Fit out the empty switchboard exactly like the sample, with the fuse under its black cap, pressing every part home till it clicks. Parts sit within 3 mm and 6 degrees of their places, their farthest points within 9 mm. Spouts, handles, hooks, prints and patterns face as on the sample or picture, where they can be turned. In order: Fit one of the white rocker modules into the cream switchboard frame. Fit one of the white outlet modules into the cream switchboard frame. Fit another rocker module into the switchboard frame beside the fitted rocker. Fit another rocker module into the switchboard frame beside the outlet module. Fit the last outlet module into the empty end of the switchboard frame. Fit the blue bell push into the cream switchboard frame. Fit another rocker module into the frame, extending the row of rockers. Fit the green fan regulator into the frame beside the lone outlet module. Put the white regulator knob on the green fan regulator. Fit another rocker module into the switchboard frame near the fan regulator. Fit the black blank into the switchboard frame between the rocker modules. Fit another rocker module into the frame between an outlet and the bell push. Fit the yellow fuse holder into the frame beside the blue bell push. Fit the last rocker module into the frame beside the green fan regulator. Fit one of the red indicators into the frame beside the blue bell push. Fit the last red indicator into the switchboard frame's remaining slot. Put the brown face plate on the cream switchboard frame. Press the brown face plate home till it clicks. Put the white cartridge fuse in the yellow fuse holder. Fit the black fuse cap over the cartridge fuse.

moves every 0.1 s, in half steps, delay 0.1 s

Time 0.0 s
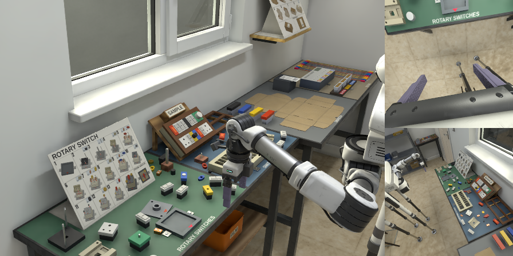C524 R533675520500600500549500587110e597642459

hold
B504500500
B513498500
B526497500
B539495500
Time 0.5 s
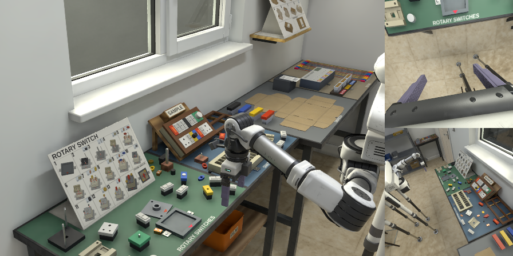C524 R531675521500600501549500587110e595642461

B550494500
B558493499
B563493499
B565492500
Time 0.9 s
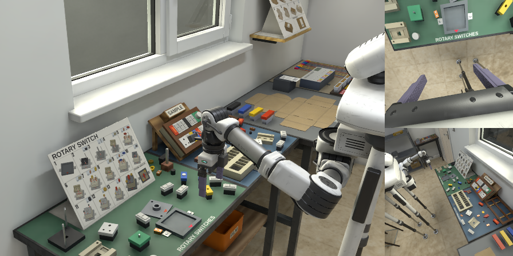C524 R516675532500600500549500587110e579642472

B563492500
B558493500
B551494499
B542495500
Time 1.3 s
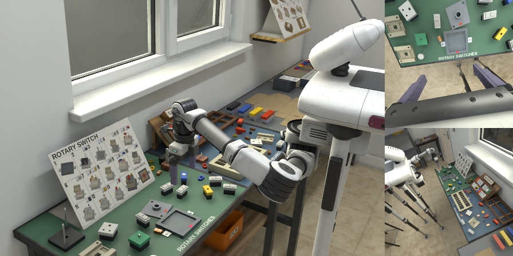C524 R491676550500600500549500587110e557642488

B530497500
B517498500
hold
hold
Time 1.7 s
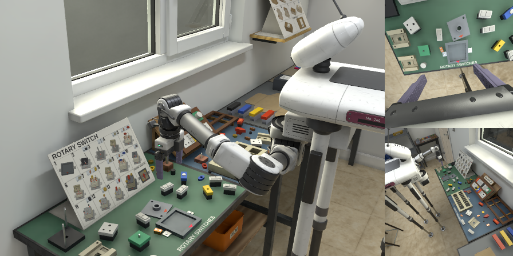C524 R482676557500600500550500587110e546642496

hold
hold
hold
hold
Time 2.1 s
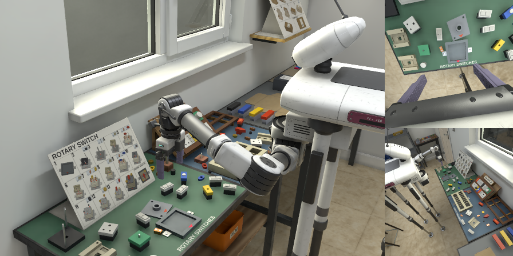C524 R483675557500600500550500587110e546642496

hold
R498504501500496500460e503492501
R494510501500492500460e505480504
R490518503500484500460e506472506
R484524505500476500500e499484505
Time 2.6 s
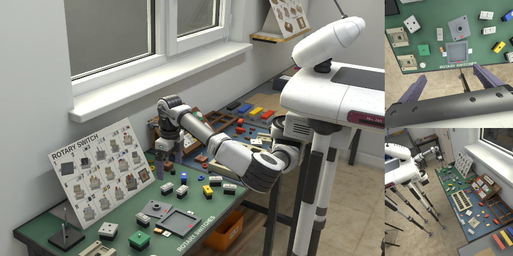C524 R482676557500600500547500588110e547640497

R480532505500468500460e491496505
R476540507500464500473e485504507
R475542508500462500500e484504508
R473542509500460500500
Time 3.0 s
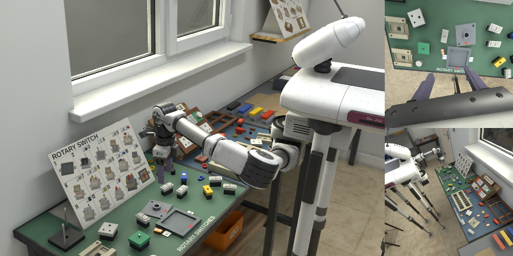C524 R477684558500600500524500597070e545639498

R472542508500460500500
R475542508501460502500
R475542508501460502500
R475542508500462500500
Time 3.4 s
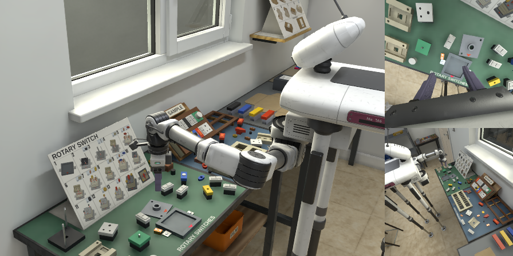C524 R472693560500600501494499600063e541640500

R472544508500462500500
R475544508500460500500
R475542508498460501500
R474540507498460501500
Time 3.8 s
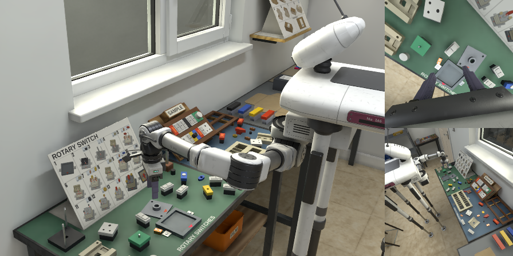C524 R466702562500600500466500594063e536643502

R475540508501462502500
R476540507501464502500
R481534507500470500500
R484526505500476500500
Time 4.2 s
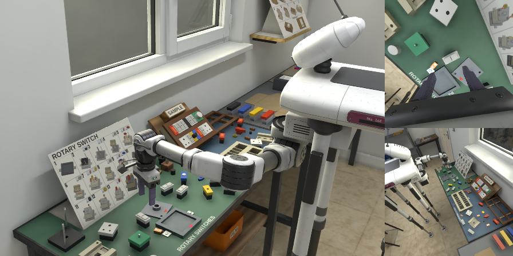C524 R461711564500600500442500581063e531646505

R486524504500480500500
R486522504500480500500
R486522504500480500500
R489524504501482502500
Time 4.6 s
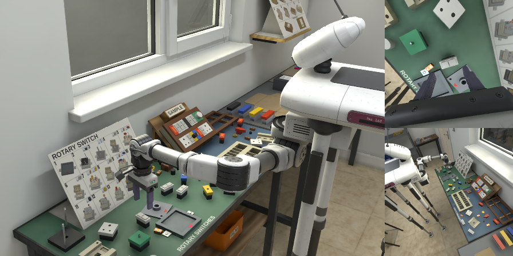C524 R458716565500600500430500571063e528648507

R492524502501488502500
R496522500
hold
R500504500
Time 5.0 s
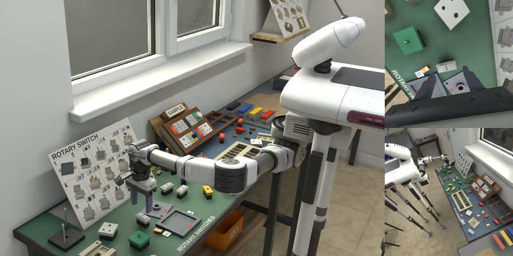C524 R457721565500600501425499566063e527650507

hold
hold
R503512498
R504526495
R504536495
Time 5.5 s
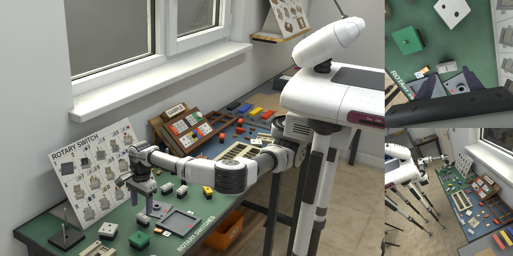C524 R457722565500600501425499566063e527651507

R504540495498500501500
R505536497
R502528499
R500516500
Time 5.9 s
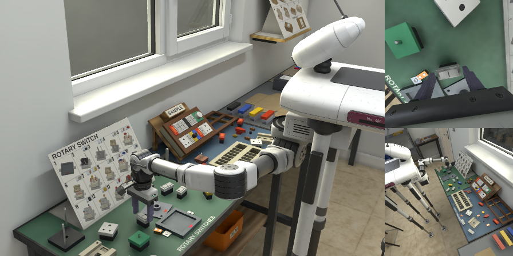C524 R458730564499600500425499566063e527654506

hold
hold
R500500500500500500460
R500500500500500500460
R500500500500500500460
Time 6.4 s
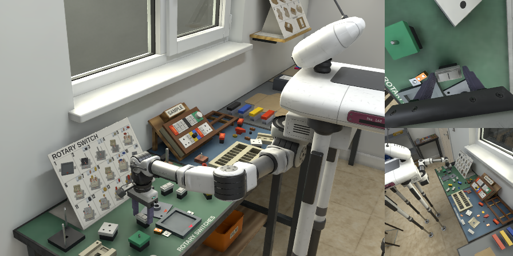C524 R458731564499600500425499566063e527655506

R500500500500500500460
R500498500500500500490
R500488500500500500490
R500474500500500500490
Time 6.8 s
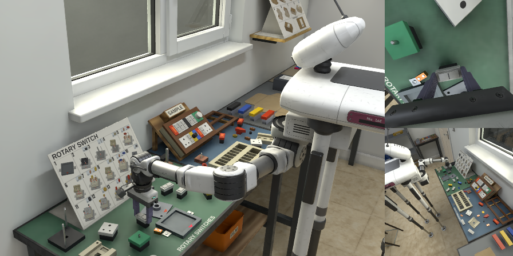C524 R458731564499600500425499566054e527655506

R500454500
R505432504
R512412516
R524406532
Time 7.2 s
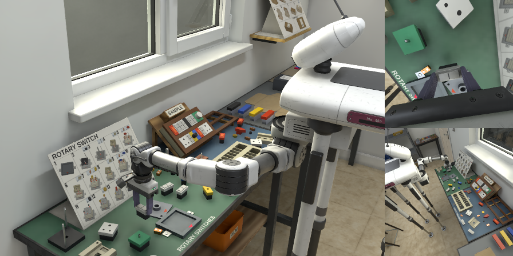C524 R458720565499600500425499566054e528651506

R540422555499498498500
R556446574
R566472586500496500500
R568488590
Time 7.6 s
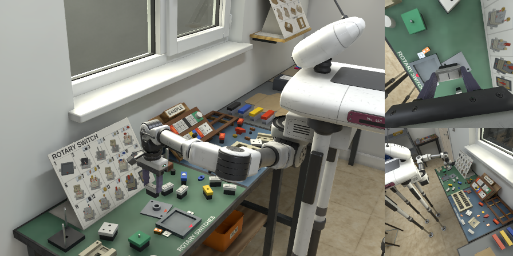C524 R468705577499600499424500565054e528641509

R569496592502498499500
R569500592502498499500
R569502592502496499500
R569500592
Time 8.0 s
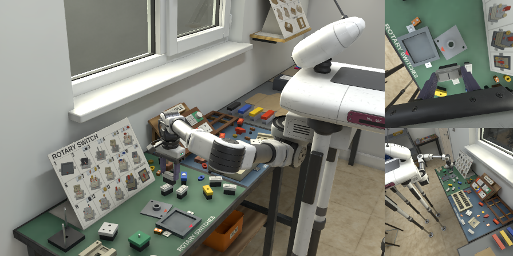C524 R483704596499600500422499563054e524637514

R569500592500498500500
R567500593500496500500
R567500593e448516564
R569500592502498499500e446524570
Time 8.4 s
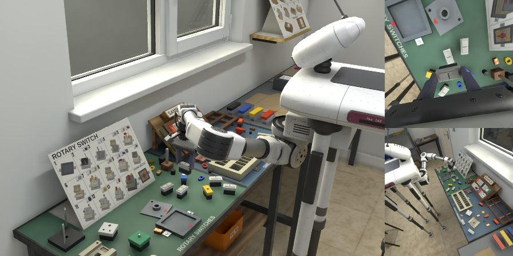C524 R498704615499600500421499561054e516634525

R569500592502498499500e452508580
R569498592500496500500
R570498593
R569500592502498499500
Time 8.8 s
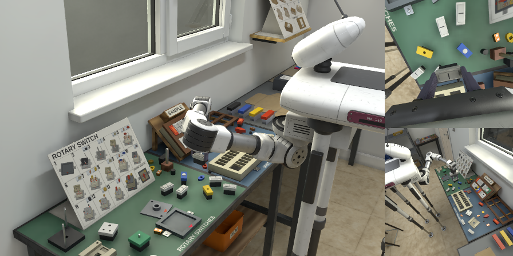C524 R513704635499600500419500559054e506635542

R569500592502498499500
R569500592502496499500e473524610
R567504588e477534609
R561510582500498500500e488520605
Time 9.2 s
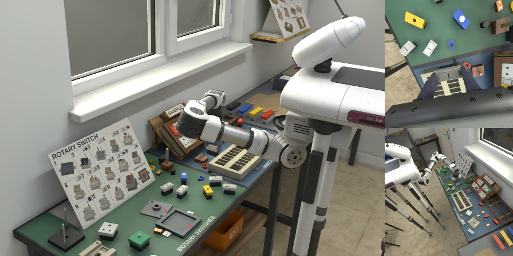C524 R526704652500600500418500558054e500635565

R550516568501498502500
R541524552
R526534536
R519540524
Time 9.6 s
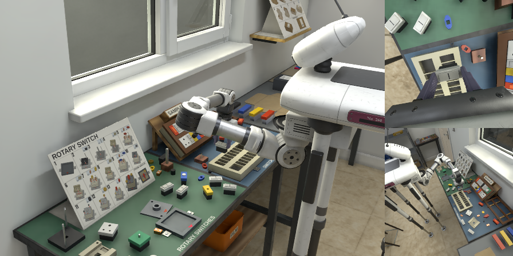C524 R537708666499600500418499557054e499638584

R510538513
R503528505
R500514500
hold
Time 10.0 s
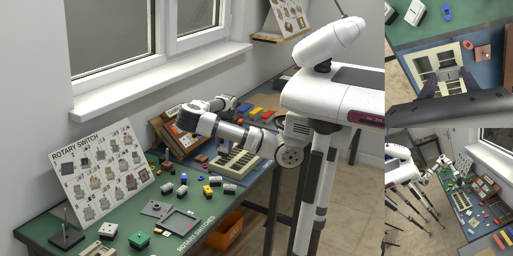C524 R540715669499600500418499557054e499642589

hold
R500500500
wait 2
R501502497499498498500
R500504496
R500508496
R501510497
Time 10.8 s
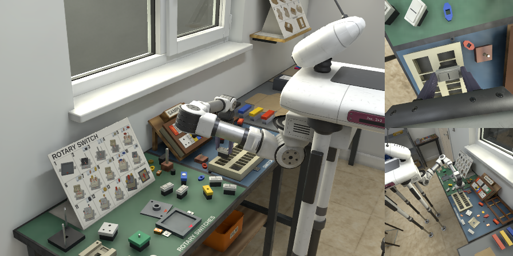C524 R540716669500600500417500556054e498642589

R500516500
R500520500
R500522500
R500522500
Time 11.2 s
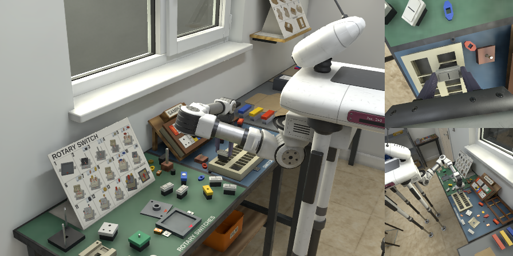C524 R540720669500600500417500556054e498644589

R500522500
R500520500
R500522500
R500524500
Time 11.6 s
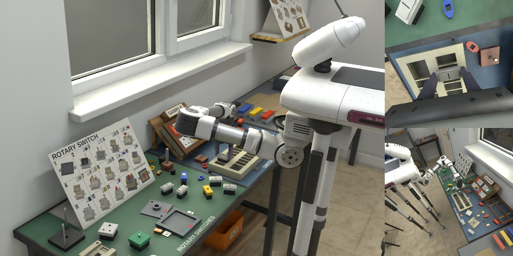C524 R540724669500600500417500556054e498646590

R500528500
R500530500
R500536500
R500538500
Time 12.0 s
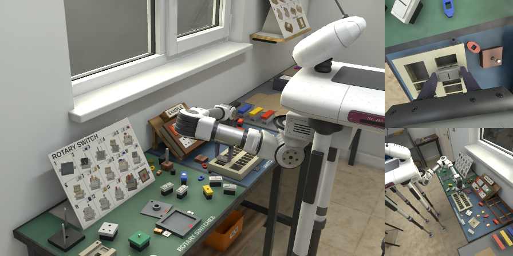C524 R540727669500600500417499556054e498647591

R500532500
hold
hold
R500518500
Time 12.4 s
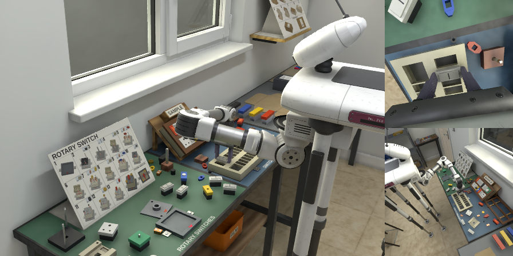C524 R540728669500600500417500556054e498648591

R500504500499500498510
R500502500499500498509
hold
hold
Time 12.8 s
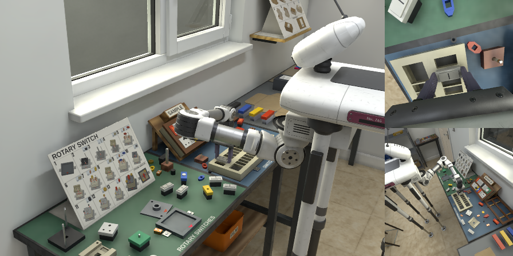C524 R540728669500600500417500556054e498648591

hold
hold
R500496500
R500488500
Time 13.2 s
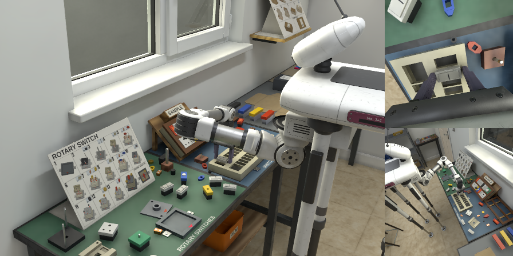C524 R540728669500600500417500556063e498648591

R499478498
R494456494
R486438485500498500500
R467436461500496500500
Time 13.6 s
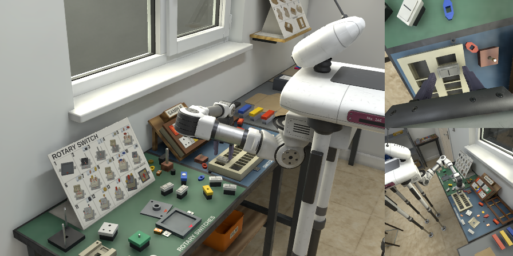C524 R539721668500600500417500556063e498645589

R447446439500494500500
R432466422500494500500
R426484416500494500500
R424496415500492500500
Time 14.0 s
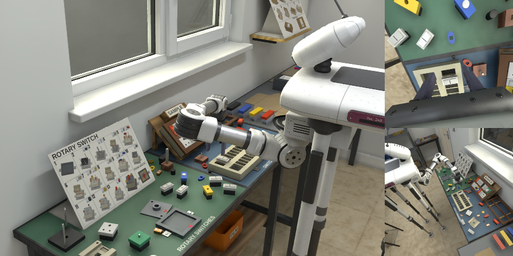C524 R527711655500600500415500553063e498639572

R425500414499492498500
R425502414498492501500
R425502414498492501500
R424500415500494500500
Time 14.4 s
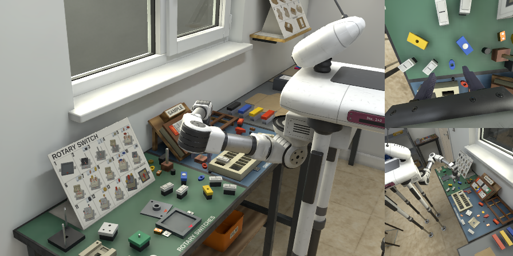C524 R511711637500600500412500548063e502640549

R424500415500494500500
R424500415498492501500
R425500414498492501500
R425500414500492500500
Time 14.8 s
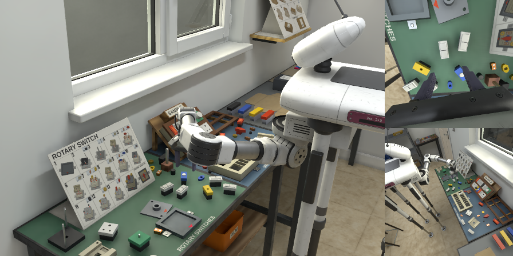C524 R495711619500600500410500543063e509641532

R425500414500492500500
R425500414500492500500
R425502414498492501500
R425502414498492501500
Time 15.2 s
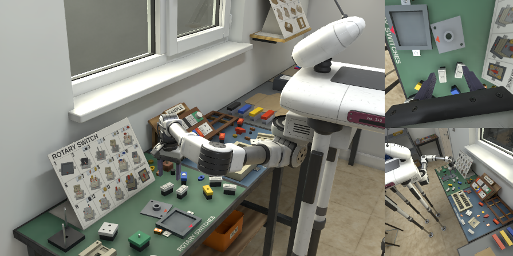C524 R478711601501600501407500538063e517643520

R424500415500494500500
R424500415500494500500
R425500414498492501500
R425500414498492501500
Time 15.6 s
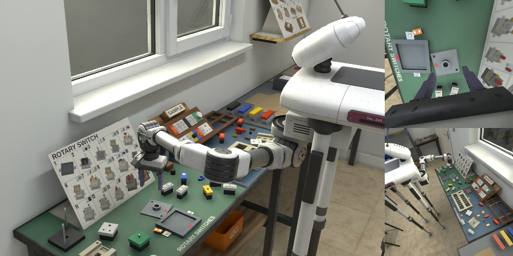C524 R462711583501600501406501533063e521646514

R424500415500492500500
R424500415501492502500
R426502416499492503500
R428506419498494501500
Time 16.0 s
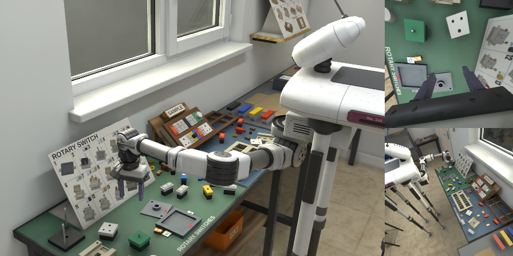C524 R448711567501600501404500528063e521648513

R433512428498494501500
R446520441
R459526455499496503500
R473536470
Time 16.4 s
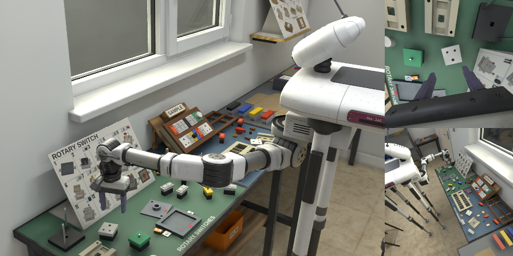C524 R433714551500600500403500524063e518651516

R481542481500498500500
R490540492
R496528498
R500514500
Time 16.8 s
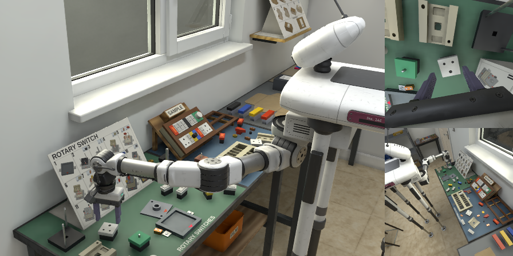C524 R430722547500600500403500522063e515656518

hold
hold
R500510500
R498518501
R498526501498500501500
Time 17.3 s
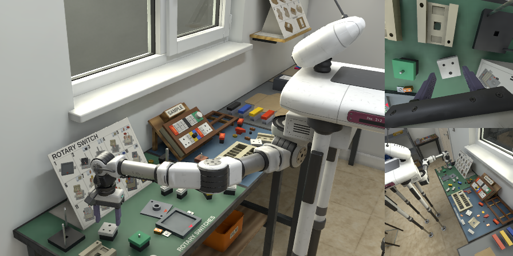C524 R430724547500600500403500522063e515657518

R498530501
R500528500
R500522500
hold
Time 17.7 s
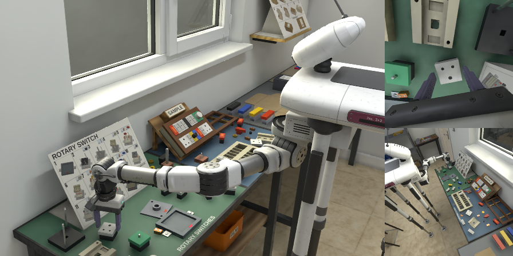C524 R429730547500600500403500522063e515660518

hold
R499500498500500500460
R500500500500500500460
R500500500500500500460
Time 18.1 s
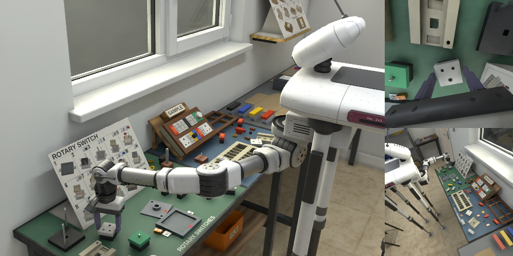C524 R429731547500600500403500522063e515661518

hold
R500500500500500500460
R500500500500500500490
R500498500500500500490
R500490500500500500490
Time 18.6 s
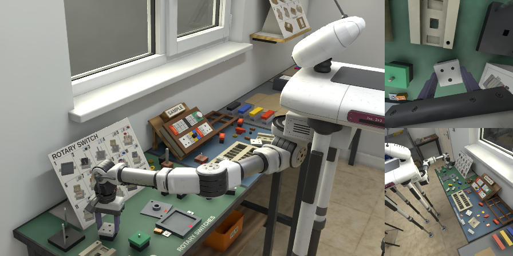C524 R429731547500600500403500522053e515661518

R500476500
R501454502
R505432504500498500500
R514414512500496500500
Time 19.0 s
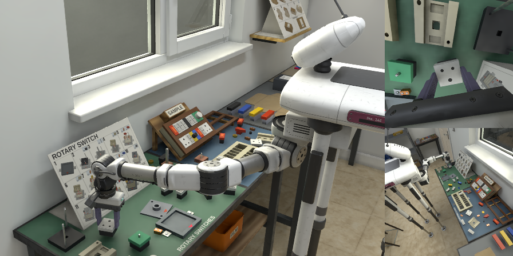C524 R429725547500600500403500522053e515658518

R528406523500492500500
R547418544500486500500
R564440557500482500500
R576466569501480497500e529476478
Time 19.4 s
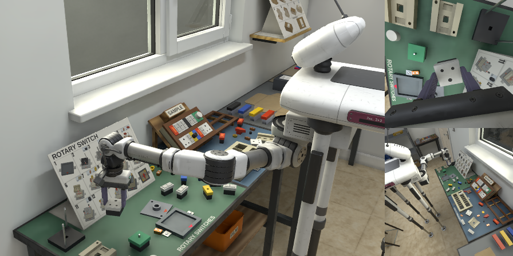C524 R437707554499600499401499515053e519648516

R583486572501478497500
R585498575502476499500
R584500578500476500500
R586500577500476500500
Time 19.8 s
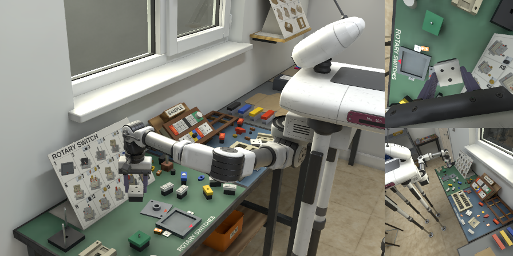C524 R454704569499600500400499498053e524643511

R584502578502476499500
R585502575502476499500
R585500575502476499500
R586500577502476499500
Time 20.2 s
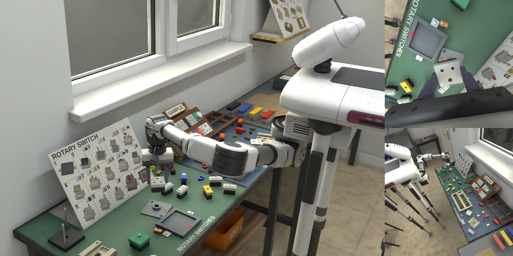C524 R472704585499600499402499481053e526639511

R584500578500476500500
R583500576500476500500
R585500575501476497500e470508527
R585500575502476499500e463518532
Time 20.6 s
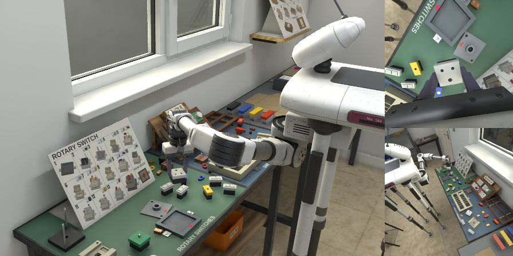C524 R491704600499600499407499464053e524633516

R583500576500476500500
R583498576500476500500e463484555
R585498575502476499500e455508562
R585500575502476499500e452512568
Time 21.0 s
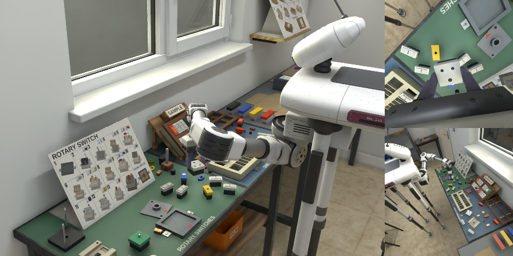C524 R509704616500600499414499448053e516634525

R583500576500476500500e454494583
R583500576500476500500e455498592
R585500575502476499500e457510600
R585500575502476499500e465502605
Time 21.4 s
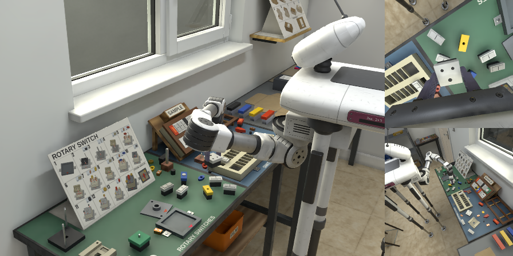C524 R527704632500600500424500434053e506634542

R582500574500476500500e475488613
R578506572500478500500e474514616
R571512564502480499500e482520606
R559520551502484499500e492514588
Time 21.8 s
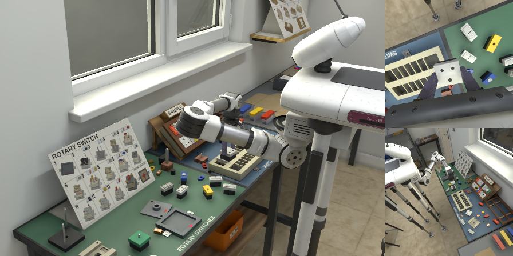C524 R544705647500600500436500423053e500635566

R543526540500486500500
R530536526500490500500
R519542516
R510536508503498501500
